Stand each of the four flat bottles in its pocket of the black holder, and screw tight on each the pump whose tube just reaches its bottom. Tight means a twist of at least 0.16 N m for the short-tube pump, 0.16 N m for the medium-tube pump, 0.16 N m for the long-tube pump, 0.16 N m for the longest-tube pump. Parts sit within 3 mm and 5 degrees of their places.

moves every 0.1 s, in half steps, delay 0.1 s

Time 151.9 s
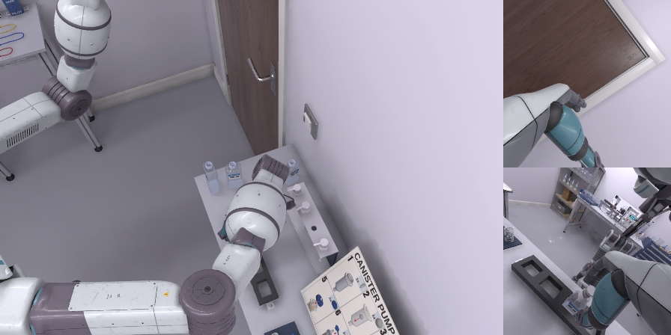C559 R476836390500600500415500447058t521518653i534597655m509597655e462746311 L451673492585501447447502415119t521514652i530370654m506370654e340777482

R498500500t500502500i500499500m500498500
R498502500500500500500t500505500i500495500m500495500
Rt500509500i500492500m500492500
Rt500511500i500490500m501490500
Rt500511500i500489500m501489500
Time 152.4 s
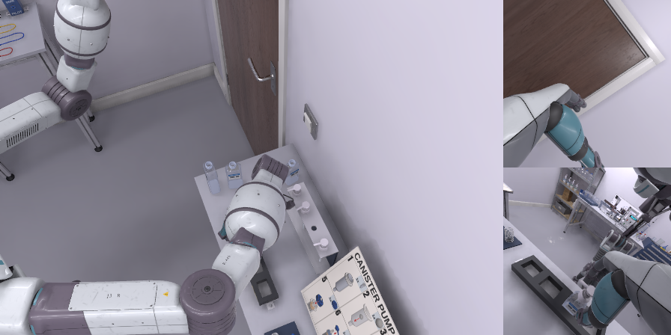C559 R476836390500600500415500447049t521523653i534593655m509593655e462746311 L451673492585501447447502415119t521514652i530370654m506370654e340777482

Rt500510500i500489500m500489500
Rt500510500i500489500m500489500
Rt500510500i500489500
R500500500500508500500t500499500i500499500m500494500
R500500500500520500500t501506498i499495499m500497499e502496490
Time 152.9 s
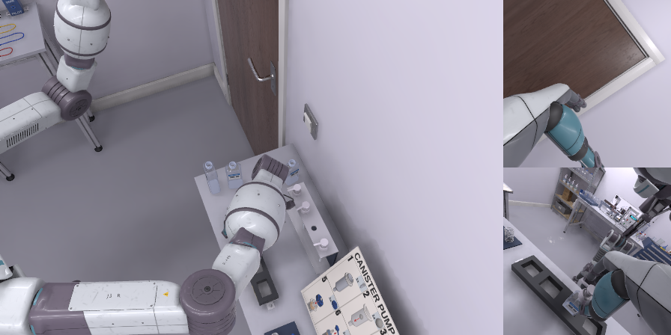C559 R476836390500600500415500447020t521536654i534578655m509576655e462746311 L451673492585501447447502415119t521514652i530370654m506370654e340777482

R502502498500542500500t503521493i498490496m499492496
R502500498500564500500t504533488i497484494m499488493
R502500498502586502500t504528490i497485495m499489495e494506432
R502498498502600500500t505530489i497484494m499488494
R503498496502606500500t506533487i497482493m499487494e487498398
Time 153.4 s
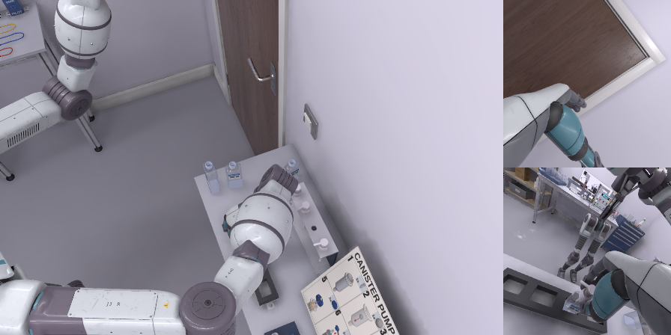C559 R477836390500600499401500490016t519538653i534577655m509573653e462747302 L451674492585501447447502415119t521514652i530370654m506370654e340777482

R499500496502608500500t507535486i497481493m499486493
R501500496502608500500e477490386
R501500496502606500500
R499498496504594501500
R499498496504580501500t508533487m500487494e475482426
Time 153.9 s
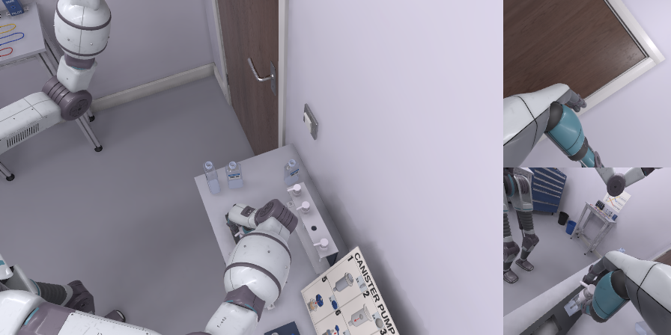C559 R477836389500600498435502576015t518539652i535577655m508573653e458745276 L451674492585501447447502415119t521514652i530370654m506370654e340777482

R499500496502572498500t508532488
R498498498502562498500
R496498499502554498500t508531488i496482494m499488495
R498500498502550498500e490478478
R498500498500548498500m499489495
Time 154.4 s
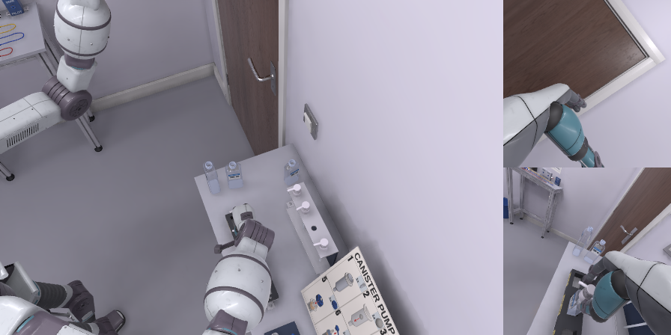C559 R477836389499600500492500600015t519539652i535577655m509573653e453740263 L451673492585501447447502415119t521514652i530370654m506370654e340777482

R498500498500548500500t508530489e493496484
R498500500500550500500
R498500498500550498500i496481493
R498500500498548498500
R498500500498550498500
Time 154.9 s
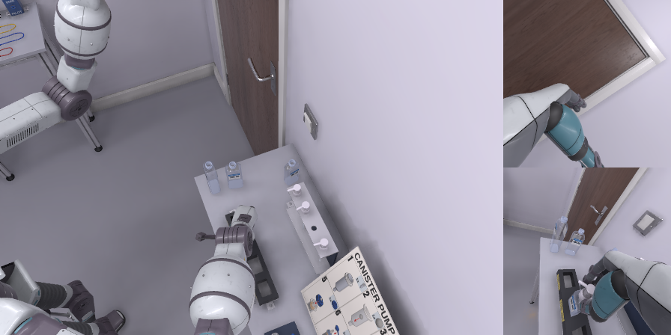C559 R477836388499600501536500593016t521539653i535578655m509573653e451739259 L451673492585501447447502415119t521514652i530370654m506370654e340777482

R498500500498560498500
R498500498498568498500
R498500500498576498500e517512540
R498500500498586500500
R498500502496598499500e531512583
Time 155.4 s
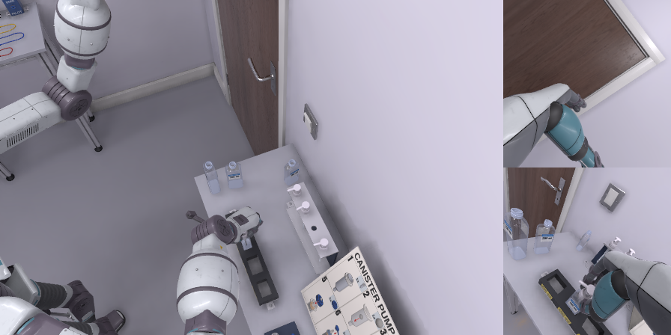C559 R476836388499600501580500559016t521539653i534578655m509572653e453743263 L451673492585501447447502415119t521514652i530370654m506370654e340777482

R498500502496604499500
R497500504494606499500e534518614
R496502501494608499500
R495502503494604501500e521524614
R495500503494592501500
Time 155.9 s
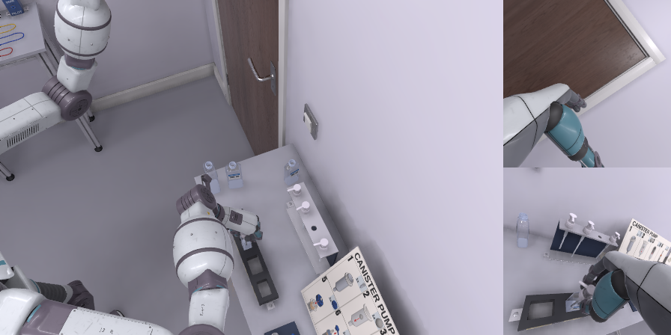C559 R476836388499600503596501471015t520539652i535578655m509573653e460748286 L451674492585501447447502415119t521514652i530370654m506370654e340778482

R496500501494578501500
R496502501494562501500t511530489i496481493e503518558
R496500501496546501500t513531489
R496500501498526502500
hold
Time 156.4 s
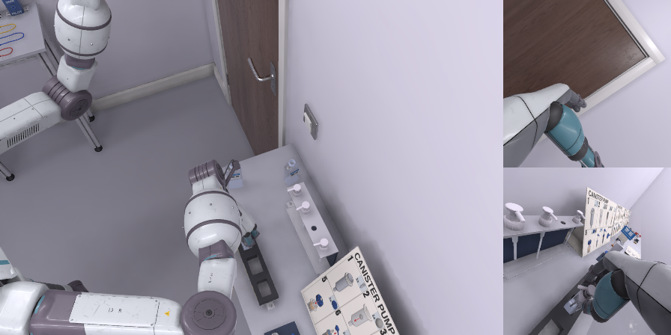C559 R476836389501600501559501419013t516541652i535577655m509572653e462753302 L451673492585501447447502415119t521514652i530370654m506370654e340777482

Rt515528489i495480492m500491496
R500500500
R500500500500498502500t511519494i496486495m500494498
R500498500500484500500t503506499i499496499m499498500
R500498500500472500500t499500500i501500500m499500500
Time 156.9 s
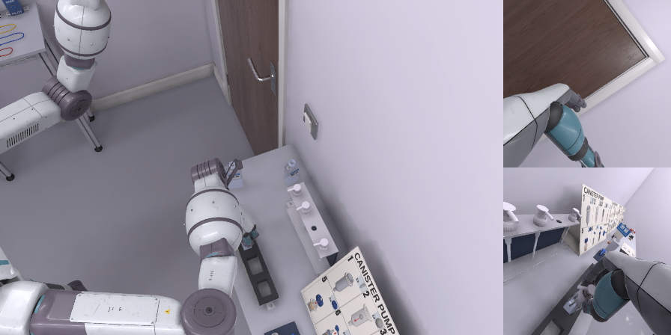C559 R476836389500600501556501417013t516541652i535578655m509572653e461753303 L451673492585501447447502415119t521514652i530370654m506370654e340777482

R500498500500472500500t499500500m500501500
R500498498500476500500t500500499i500500499
R500498498500482500500t500500499i499501500m500502500
R500498500500490500500t500497500i499503500m500504500
R500492500500496500500t502493500i499506500m500510500
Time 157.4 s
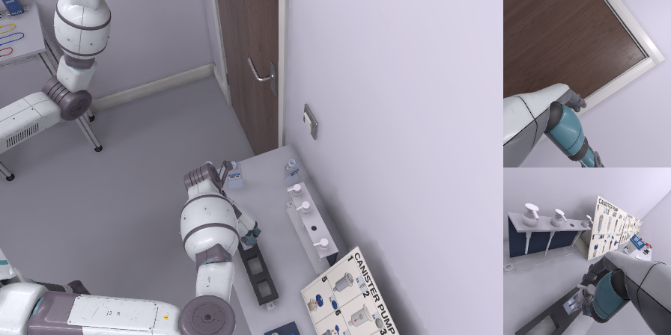C559 R476836389500600500574500432017t516539652i536580655m509573653e461751299 L451673492585501447447502415119t521514652i530370654m506370654e340777482

R500480500t504489501i498510500m500514501e503484496
R501452504t504489501i499510500m500514501e503472496
R505430519500490502500t503489501i499510500m500512501e504466503
R515438560495456505500t502489501i500509500m500511501e504464523
R523466596489420506500t502490500i500508500m500509500e504468542
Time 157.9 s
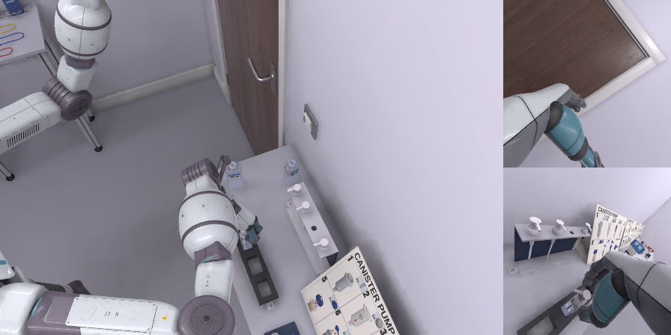C559 R476826390500600500577500436045t520526653i534593655m509591654e462746298 L451673492585500447447503415119t521514652i530370654m506370654e340777482

R528486609485398505500t501493500e503470539
R529494603483392503500e501474525
R534500588484390499500e500480508
R541500575487390495500e501482494
R547500566489392494500e501486484
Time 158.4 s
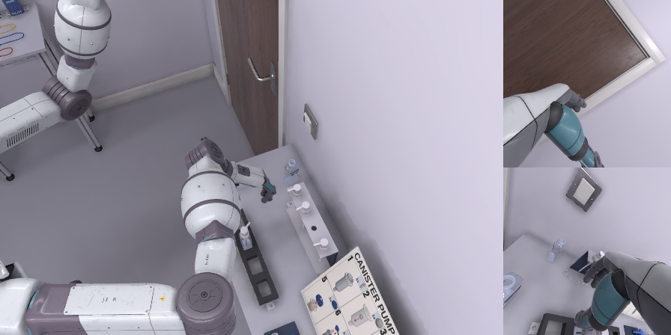C559 R483821415502599484599501517063t521516653i534600655m509600654e463739307 L451674493585501447447502415119t521514652i530370654m506370654e340777482

R548500560492396490500e499490482
R547500552496404489500e499492482
R544500545498412489500e498480491
R539504540498422491500e500480502
R534500535500436492500e499484506
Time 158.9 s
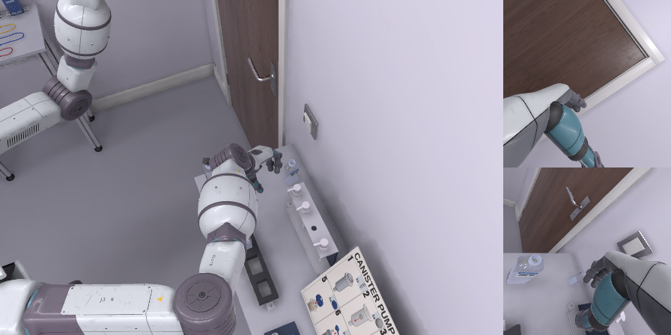C559 R496821430526595485547501588064t521516653i534600655m509600654e463734306 L451674492585501447447502415119t521514652i530370654m506370654e340778482

R529504528501448492500e500494508
R528502526503454493500e500496510
R526502525503454494500
R528502526501456494500
R531504528503458494500
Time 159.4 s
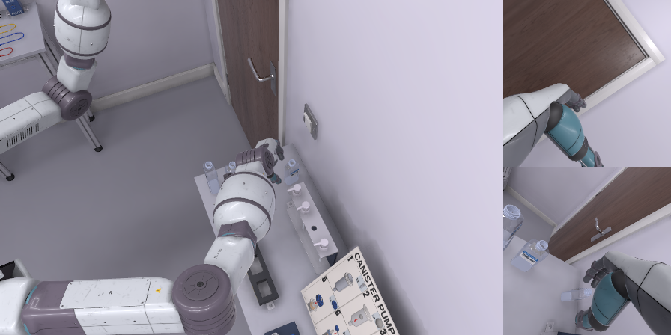C559 R505821439537593500499500600064t521516653i534600655m509600654e462731309 L451673492585501447447502415119t521514652i530370654m506370654e340777482

R531504530503458494500
R531504530503458493500e501576516
R531502530503458493500e496588522
R530514524503462494500e493588529
R525528521503470494500e490574531
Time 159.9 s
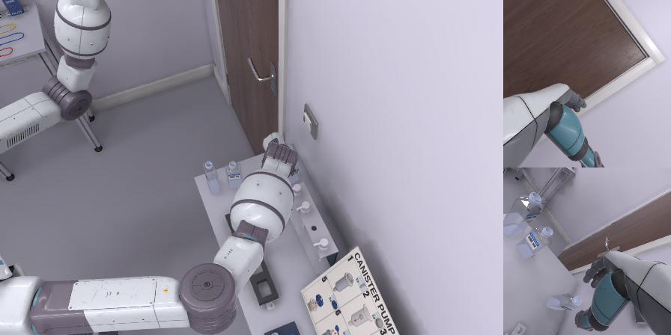C559 R513822447539590516462500592064t521516653i534600655m509600654e462746314 L451674492585501448448502415119t521514652i530370654m506370654e340778482

R514540513503480496500
R507526505
hold
hold
hold
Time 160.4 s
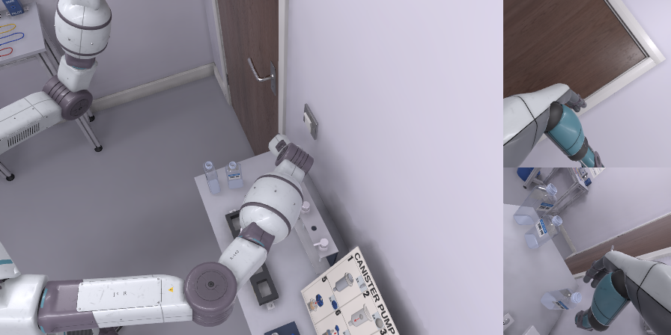C559 R517827450538589524448499585064t521516653i534600655m509600654e461757319 L451673492585501447447502415119t521514652i530370654m506370654e340777482

R498502500
hold
R502516500t500505500i500497500m500497500
R503548496t500509500i500493500m500494500
R501574496498502500500t500511500i500490500m500491500
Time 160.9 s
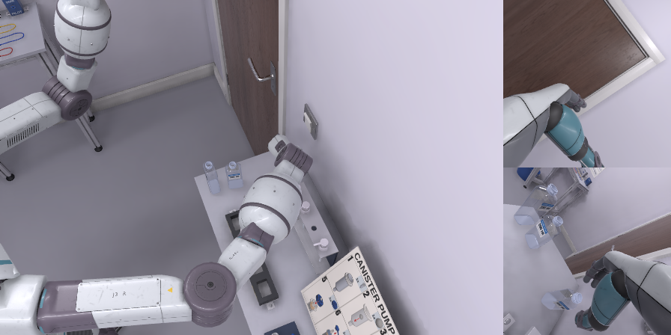C559 R516828450539589524448500585062t521517653i534600655m509599654e461758320 L451673492585501447447502415119t521514652i530370654m506370654e340777482

R500578498t500511500i500489500m501489500e492534513
R502562500t500510500i500489500m500489500e492526511
R500542500t500509500i500489500m500489500e495520507
R498526500t500508500i500494500m500495500e497514504
Rt500499500i499498500m501500500e498504500
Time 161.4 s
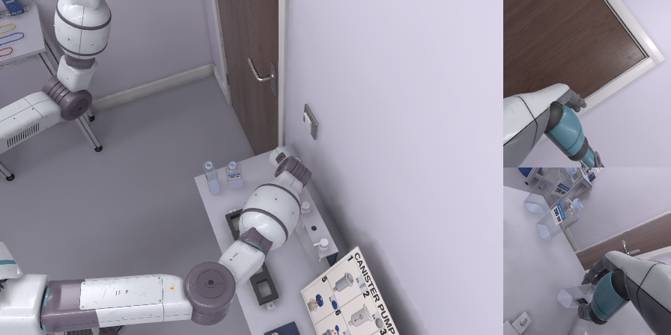C559 R517845450539589523449500586031t521532653i534584655m509584654e459766323 L451673492585501447447502415119t521514652i530370654m506370654e340777482

R500490498t502511497i499494498m500496498
R500464498t503524492i498488496m499489495
R502430500t504533489i498484495m499485494
R502396502t504531489i498484495e511444484
R498380500500502500500t504532488i498482494m499484494e512432480
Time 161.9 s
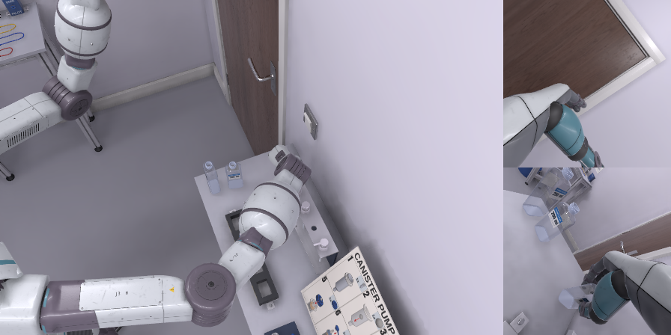C559 R517838449539589523449500586027t521535653i534582655m509582654e460763321 L451674492585501447447502415119t521514652i530370654m506370654e340777482

R497374495500508502500t504532489e511428476
R489386482501518504500t504531489e510430457
R476404455501530504500t504530490i497483495m499485495e507426422
R463432426503538505500t503529490i497484495e501432396
R452462408505542505500t503528491i498485496m499486495
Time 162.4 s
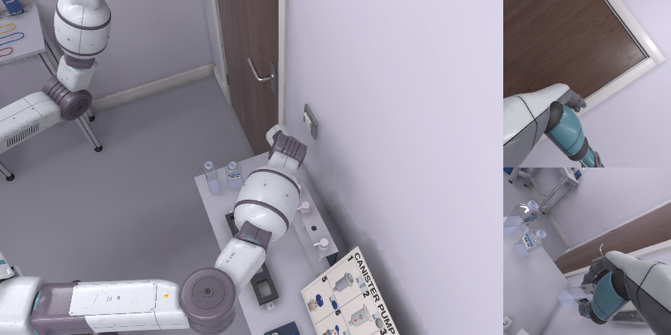C559 R514808445541589518460499592026t521535653i534581654m509582654e463745310 L451674493585501447447502415119t521514652i530370654m506370654e340777482

R447488401505544507500t503526492m499487495e487486386
R445502402505546507500t503525492i498485496e480528388
R449502403505548507500i498486496m500488496e476536392
R452498399507552505500t503524493e472520399
R449500395507556505500e469510407
